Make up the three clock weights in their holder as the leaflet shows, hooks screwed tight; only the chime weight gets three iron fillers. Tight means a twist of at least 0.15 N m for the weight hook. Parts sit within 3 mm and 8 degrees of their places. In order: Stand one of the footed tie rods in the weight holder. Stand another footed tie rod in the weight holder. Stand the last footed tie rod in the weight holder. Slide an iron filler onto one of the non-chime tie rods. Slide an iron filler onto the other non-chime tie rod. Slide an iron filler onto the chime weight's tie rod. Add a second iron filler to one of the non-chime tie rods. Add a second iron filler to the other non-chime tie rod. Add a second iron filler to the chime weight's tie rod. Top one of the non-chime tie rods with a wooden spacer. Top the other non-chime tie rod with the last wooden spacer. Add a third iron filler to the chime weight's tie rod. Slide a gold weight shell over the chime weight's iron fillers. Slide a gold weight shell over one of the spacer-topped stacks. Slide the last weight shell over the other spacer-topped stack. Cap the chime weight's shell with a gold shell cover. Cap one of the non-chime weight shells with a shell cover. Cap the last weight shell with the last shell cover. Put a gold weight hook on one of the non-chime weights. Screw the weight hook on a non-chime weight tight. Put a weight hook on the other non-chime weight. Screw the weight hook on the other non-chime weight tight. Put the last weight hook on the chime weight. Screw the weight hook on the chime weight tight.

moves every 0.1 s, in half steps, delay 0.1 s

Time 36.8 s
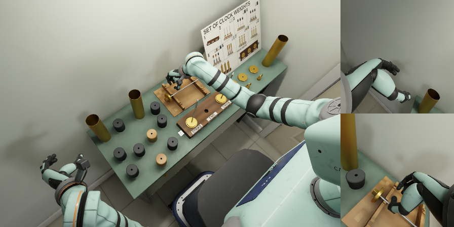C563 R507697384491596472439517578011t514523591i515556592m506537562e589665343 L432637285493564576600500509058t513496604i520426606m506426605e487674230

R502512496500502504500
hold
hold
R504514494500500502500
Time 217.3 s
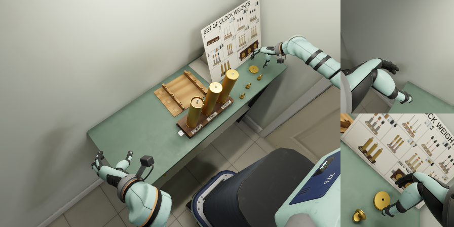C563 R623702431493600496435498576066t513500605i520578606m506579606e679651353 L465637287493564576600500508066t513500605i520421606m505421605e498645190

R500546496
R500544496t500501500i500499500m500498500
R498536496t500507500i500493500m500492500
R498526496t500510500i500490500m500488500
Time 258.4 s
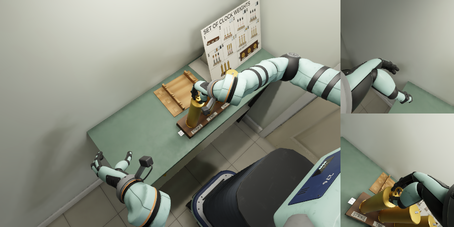C563 R530657345499600500456500590012t512526604i521550605m506552605e603629361 L465637287493564577600500508066t513500605i520421606m505421605e498645190

R506498500498436498500t500499500i500502500m500502500
R506498500498406500500t500499500i500502500m500502500
R504498500500400500500t500498500i500502500m500503500
R502496500500398502500t500495500i499506499m500506500
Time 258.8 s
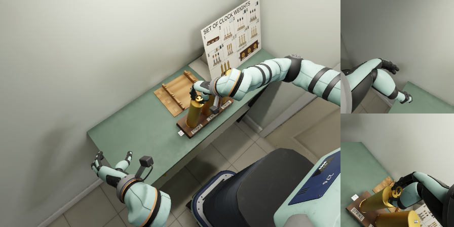C563 R530657345501600500418501558017t513524604i521554606m506554605e614635365 L465637287493564576600500508066t513500605i520421606m505421605e498645190

R502496498500396502500i499506499
R502496500498398502500i499505500
R502496502498398502500i500502500e502504498
R502496500498398502500
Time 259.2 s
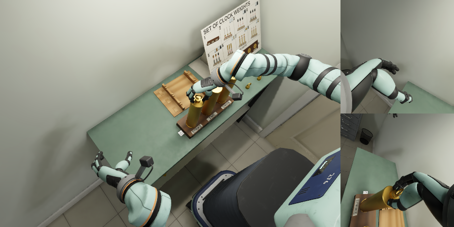C563 R530657345501600501401501483027t513520604i520560605m506559605e619636366 L465637287493564577600500508066t513500605i520421606m505421605e498645190

R502498500498400502500
R502496500498400500500t500504500i500497500m500495500e447480485
R502496498498400500500
R502496498500398500500i500497501m500495500
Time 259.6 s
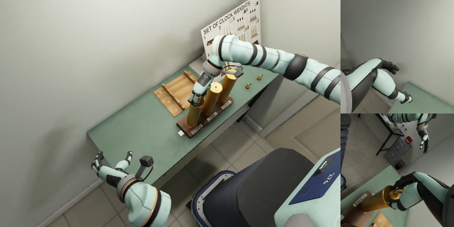C563 R530657345500600500442500419024t513521604i520558605m506557605e609632364 L465637287493564576600500508066t513500605i520421606m505421605e498645190

R502496498500400500500t500503501i500497501m500495500
R502496498500424500500t500503500i500496500m500495500
R502496500502464500500t500504500i500494500m500495500
Rt500501500i500494500m499500500
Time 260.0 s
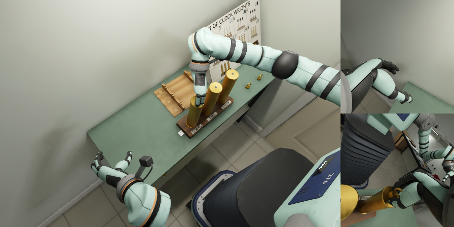C563 R530657345500600499502499400016t513524605i520554606m506552606e597624358 L465637287493564576600500508066t513500605i520421606m505421605e498645190

Ri500494500
Rt501509497i499496498m499494497
R504498500500524500500t501515495i498494497m500490496
R504498500500566500500t502517494i498493497m500489496
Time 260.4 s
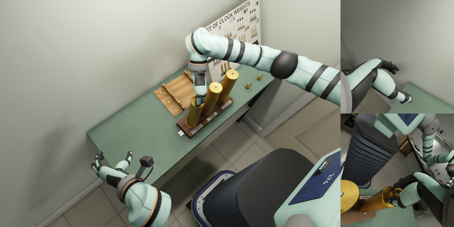C563 R530657345500600500500500400013t513526604i521551606m505551605e599625359 L465637287493564576600500508066t513500605i520421606m505421605e498645190

R504496500500594500500e569548528
R504496500500600500500t502518494i498492497m499489496
R504496500500602502500t502520492i498490496m499488494
R504496500500602502500t502522491m499487493e557526517
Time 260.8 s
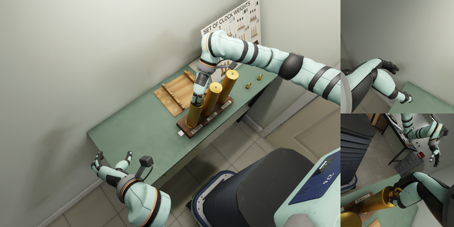C563 R530657345501600501436501423011t513527604i520551605m505551606e614634365 L465637287493564577600500508066t513500605i520421606m505421605e498645190

R504496500500602502500i498489496
R504496500500602502500m500487494e527504510
R504496500498602502500
R502496500498602500500e486492497
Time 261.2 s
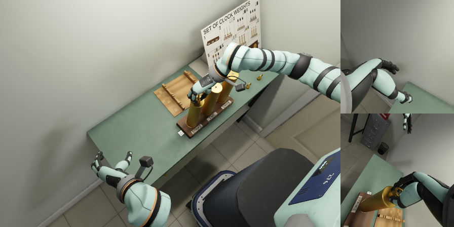C563 R530657345501600500400501490010t513528604i521551605m504550605e620635367 L465637287493564577600500508066t513500605i520421606m505421605e498645190

R502496500500602500500
R502496498502602500500
R504496498502600500500
R504496500500602500500
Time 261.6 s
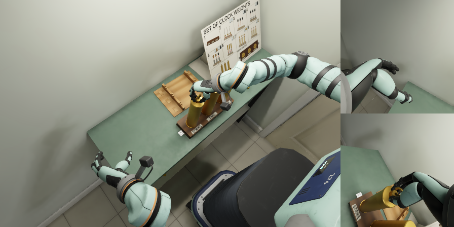C563 R530657345500600500423501564010t513528604i521551605m505550605e610631365 L465637287493564576600500508066t513500605i520421606m505421605e498645190

R502496500502578500500t500511496i498494498m500494497
R502496500502534500500t499500500i500499500m500500501
R504496500500484500500t500499500i500501500m500501500
R506496500500436498500t501499500i500502500m500502500
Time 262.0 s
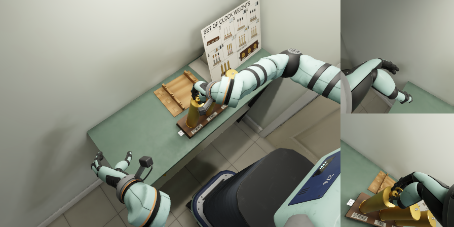C563 R530657345500600500458500591012t513526604i521551605m505551606e603626362 L465637287493564577600500508066t513500605i520421606m505421605e498645190

R506496500500408500500t500499500i500503500m500502500
R504498500500400500500t500498500i500503500m500503500
R502498500500398500500t500494500i500506500m500508500e553524515
R500496498498398502500t500495500i499506499m500507499
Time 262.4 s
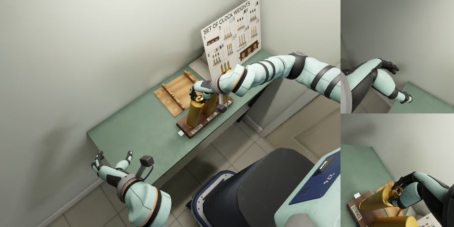C563 R530657345501600501409501541018t513524604i521555605m505554606e617634366 L465637287493564576600500508066t513500605i520421606m505421605e498645190

R502496498498398502500i499504499m501504499
R502496502498398502500i499501500e504504498
R502496502498398502500
R502498500498398500500
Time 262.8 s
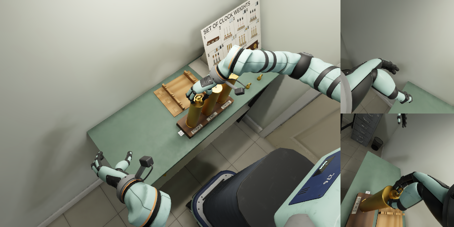C563 R530657345501600501406501465027t513520604i520560605m505559605e618635367 L465637287493564577600500508066t513500605i520421606m505421605e498645190

R502496498498398500500t500504500i500496500m500496500e447484485
R502496498498398500500i500495500
R502496498500400500500t500504500m500496500
R502494498500400500500t500504500i500495500m500496500
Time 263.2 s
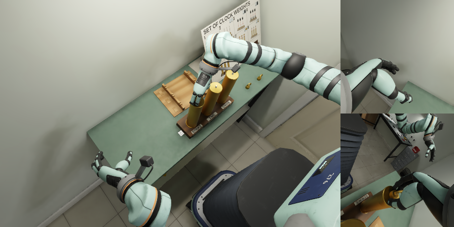C563 R530657345500600500450500413022t513522604i520557605m506557605e609631364 L465637287493564576600500508066t513500605i520421606m505421605e498645190

R502496498500422500500i500495500m500496500
R502496498502464500500t499503500i500495500m500496500
Rt499499500i500499500m500499500
Rt500507498i499497499m500498499
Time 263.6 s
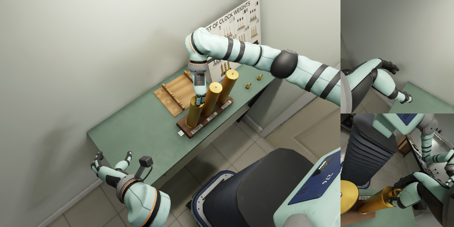C563 R530657345500600499502499400015t513525604i520552606m506552605e597624359 L465637287493564576600500508066t513500605i520421606m505421605e498645190

R504498502500500500500t501516495i499494497m499494497
Rt502521492i498491496m499491495
Rt502519493
Ri498490497m500490496
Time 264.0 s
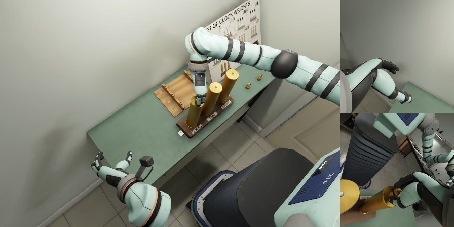C563 R530657345500600500503500400011t513528604i520551605m505552604e597624359 L465637287493564576600500508066t513500605i520421606m505421605e498645190

R502496498500508500500t502520492i498489497m500489496
R502496498502544500500t502521492
R504496500502582500500
R506496500500598500500i499490496e573546528
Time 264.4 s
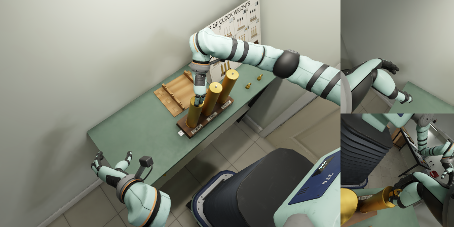C563 R530657345501600501470501405011t514527604i519550605m506552605e604628363 L465637287493564577600500508066t513500605i520421606m505421605e498645190

R504496500500602502500
R502496500500602502500
R504498500500600502500e551518515
R504496500500600502500
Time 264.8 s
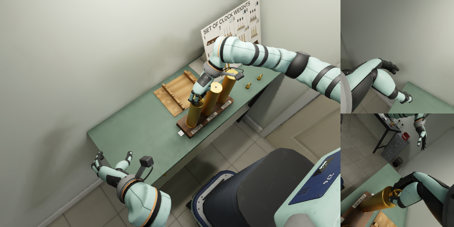C563 R530657345501600501412501453011t514527604i520550605m506552605e618634367 L465637287493564577600500508066t513500605i520421606m505421605e498645190

R504496500500602502500e518500507
R504496500500602502500
R504496500500602500500
R502496500500602500500e457486488
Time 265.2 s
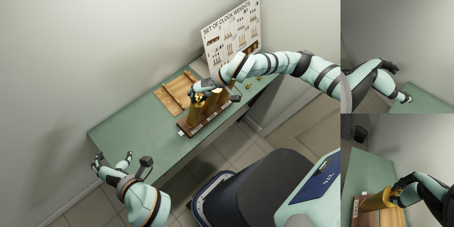C563 R530657345501600500404501529011t514527604i520550605m506552605e618632368 L465637287493564577600500508066t513500605i520421606m505421605e498645190

R502496500500602500500
R504496500502602500500
R504496500502594500500t501516494i498493497m499492496
R502496502502558500500t500506498i499497499m500497499
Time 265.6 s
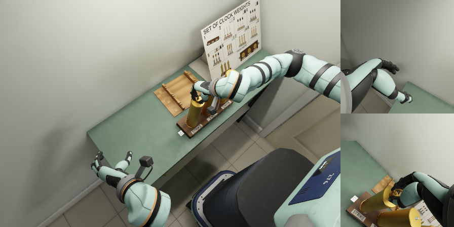C563 R530657345499600499451500587011t514527604i520550605m505552605e605627363 L465637287493564576600500508066t513500605i520421606m505421605e498645190

R504496500502512498500t500499500i500501500m500501500
R506496500500460498500t500499500
R506498500500420500500t500499500i500502500m500502500
R506498500500402500500t500498500i500502500m500503500
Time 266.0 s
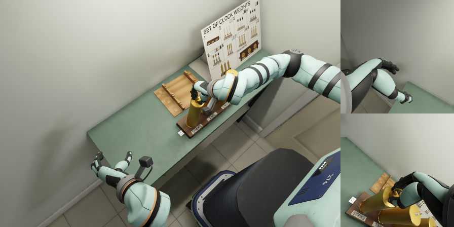C563 R530657345500600500439501579015t514525604i521552605m505553605e606628364 L465637287493564577600500508066t513500605i520421606m505421605e498645190

R504496500500398500500t499495500i500506500m500506500
R502496500500398502500i500506500
R500498500500398502500i499505500m500503500
R502498500500398502500i499502500e516510501
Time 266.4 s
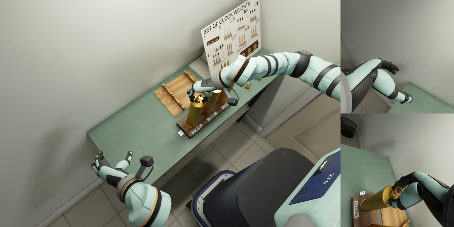C563 R530657345501600501400501505026t513520604i520559605m505559605e620634368 L465637287493564577600500508066t513500605i520421606m505421605e498645190

R502496500498400502500
R502496500498400500500i500499500
R502496500498400500500t500503500i500497500m500497500e457492486
R502496500498400502500t500505500i500495500m500495500
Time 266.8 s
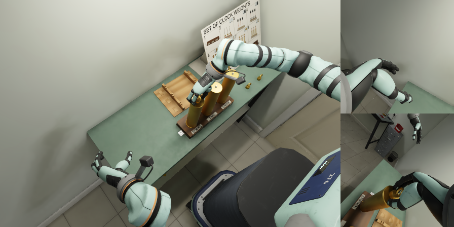C563 R530657345501600501425501434026t513520604i520559605m506559605e615633366 L465637287493564576600500508066t513500605i520421606m505421605e498645190

R502496498498400502500i500495500
R502496498500400500500t500504500i500495500m500495500
R502496500500408500500t500503500i500495500m499500500
R502496500500444500500t500504500i500494500m500501500
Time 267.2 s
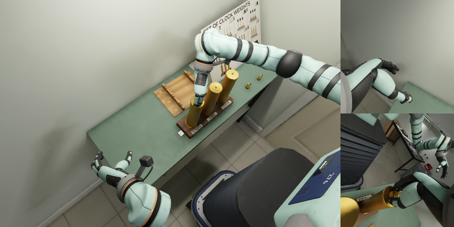C563 R530657345500600499490499400016t513525604i520553606m505554605e600625361 L465637287493564576600500508066t513500605i520421606m505421605e498645190

R502496498502480500500t499500500i500499500m500499500
Rt500509497i499495498m500494498
Rt501518493i498491496m500490496
R504498500500508500500t502524490i498488495m499489495
